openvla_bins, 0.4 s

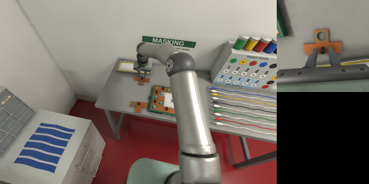R 27 -108 939, 0 61 79, -98 -17 13, 30. Camera 703, 0 -61 -79

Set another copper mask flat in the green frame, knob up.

128 131 131 128 128 128 69
